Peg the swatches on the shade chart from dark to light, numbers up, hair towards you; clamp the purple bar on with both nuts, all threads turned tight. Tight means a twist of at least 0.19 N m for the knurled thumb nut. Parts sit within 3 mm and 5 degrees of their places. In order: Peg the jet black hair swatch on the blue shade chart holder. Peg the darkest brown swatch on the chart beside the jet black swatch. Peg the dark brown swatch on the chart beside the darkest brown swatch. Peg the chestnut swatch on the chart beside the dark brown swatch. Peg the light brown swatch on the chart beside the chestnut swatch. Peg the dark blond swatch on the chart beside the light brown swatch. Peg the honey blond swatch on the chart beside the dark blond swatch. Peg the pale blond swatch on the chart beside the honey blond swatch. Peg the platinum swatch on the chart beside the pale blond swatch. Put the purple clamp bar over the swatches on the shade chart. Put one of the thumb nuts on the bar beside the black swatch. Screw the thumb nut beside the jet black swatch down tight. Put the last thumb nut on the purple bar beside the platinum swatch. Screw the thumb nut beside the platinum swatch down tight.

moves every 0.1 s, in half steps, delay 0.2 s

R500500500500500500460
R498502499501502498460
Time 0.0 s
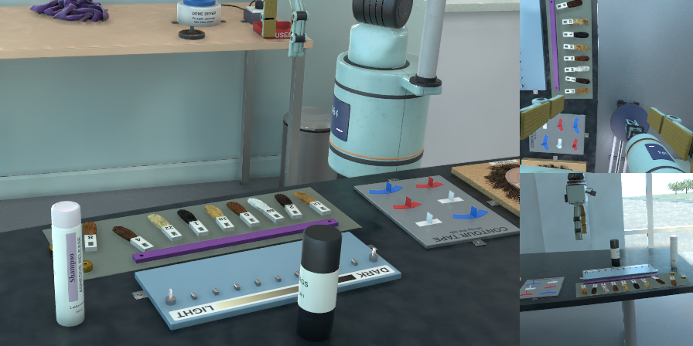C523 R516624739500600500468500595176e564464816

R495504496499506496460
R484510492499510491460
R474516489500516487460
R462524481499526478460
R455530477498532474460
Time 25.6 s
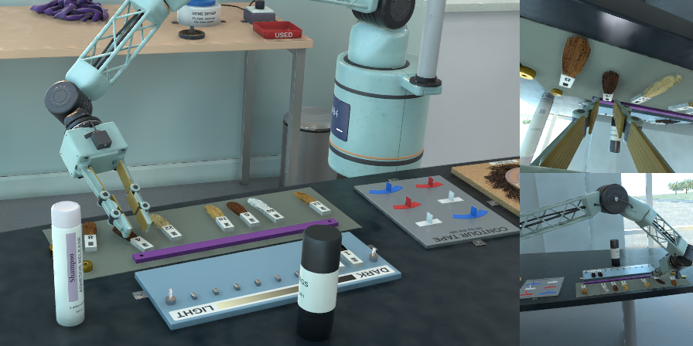C523 R440699646552552432580500561034e468582761

hold
R500504500500498500500
R503508499500494500500
R503516499500494500500
R501518498500496500500
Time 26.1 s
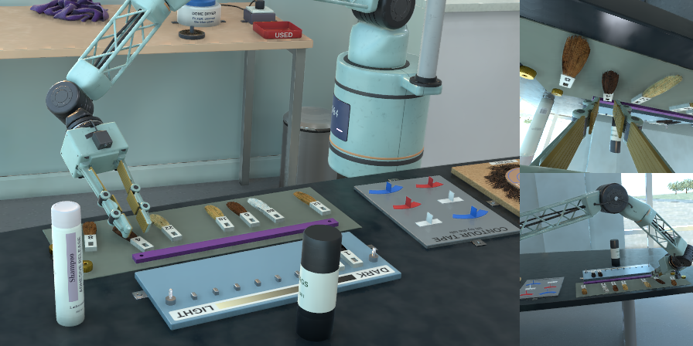C523 R440699646552552432580500561034e468582761

R500516500500498500500
R500514500
hold
hold
R500500500
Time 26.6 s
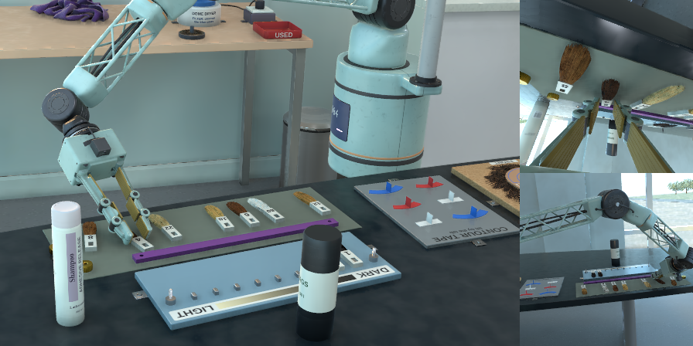C523 R441703646554552434577500563034e468587760

R500500500500500500488
hold
hold
hold
hold
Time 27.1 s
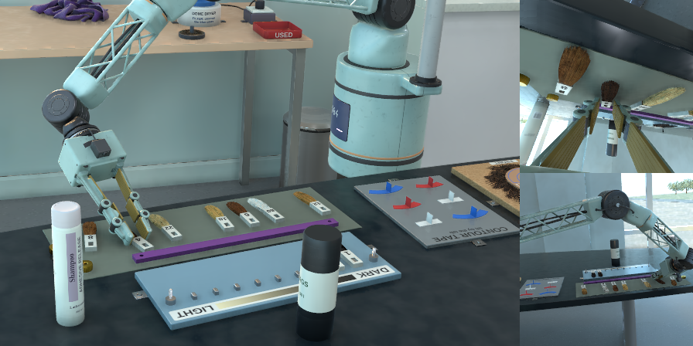C523 R441703646554552434577500563026e467587760

hold
R500488500
R503472499
R514448496
R532436492
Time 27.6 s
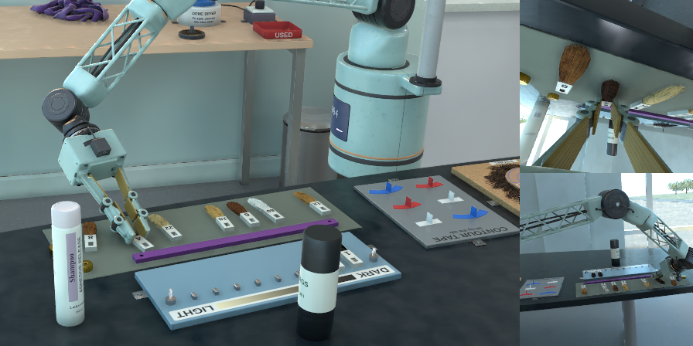C523 R441702646554552434577500563023e468587761

R566448486502504501500
R593474481502508501500
R611494476502506501500
R609498476500506500500
R609500478501506498500
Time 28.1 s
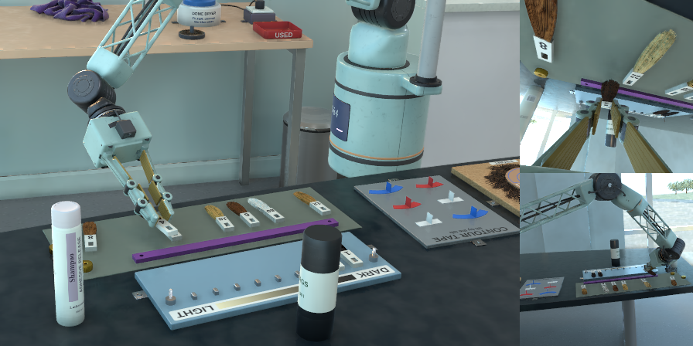C523 R456691642551552431580501560023e476568759

R611500478503506499500
R609498477503506499500
R609498476503504499500
R609500476502504501500
R611500476502506501500
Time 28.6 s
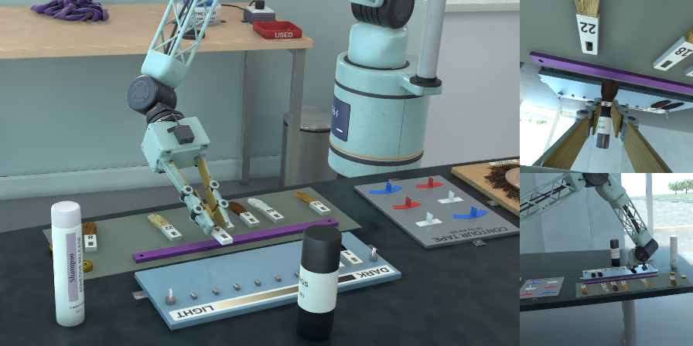C523 R485691636545551427585500553023e491553751

R611498478501506498500
R607500477501506498500
R605502476500506500500
R602506479500506500500
R582520483503504499500
